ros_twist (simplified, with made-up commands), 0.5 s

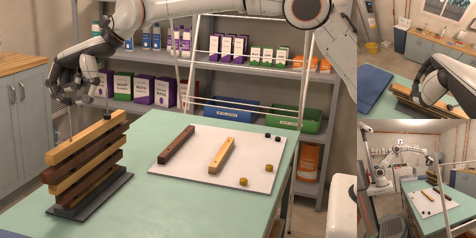R 846 144 305, 1 35 -94, 100 -2 1, 7, tips 25 46 155, 25 85 156, 9 64 92, -14 60 82, -31 58 74. Base. Camera 221 1047 664, 32 -88 -34, -94 -35 2

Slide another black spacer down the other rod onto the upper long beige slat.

twist: {linear: {x: -0.001, y: 0.006, z: -0.021}, angular: {x: 0.00, y: 0.00, z: 0.00}}
gripper: {position: 0.000}
thumb: {thumb_x: 0.000, thumb_y: 0.000, thumb_z: 0.000}
index: {index_x: 0.000, index_y: 0.000, index_z: 0.000}
middle: {middle_x: 0.000, middle_y: 0.000, middle_z: 0.000}
ring: {ring_x: 0.000, ring_y: 0.000, ring_z: 0.000}
little: {little_x: 0.000, little_y: 0.000, little_z: 0.000}
cmd_vel: {linear: {x: 0.000, y: 0.000}, angular: {z: 0.000}}
